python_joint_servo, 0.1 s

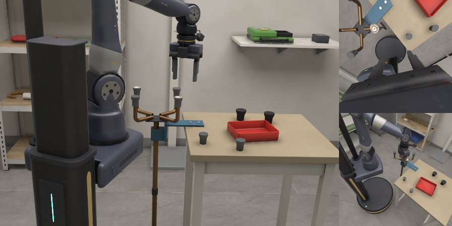R joints 35 7 103 -1 70 -35, 321 -186 247, -1 -1 -100, 0 -100 1, 65. Torso joints 546. Base. Camera -990 -629 592, 88 34 -33, 37 -93 3
arm.servo_j([0.612, 0.128, 1.799, -0.011, 1.219, -0.607])
arm.gripper.move(0.065)
torso.move(0.546)
base.move(0.000, 0.000, 0.000)

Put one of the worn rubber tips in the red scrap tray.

arm.servo_j([0.480, 0.208, 1.752, -0.011, 1.189, -0.474])
base.move(0.000, 0.000, 0.001)
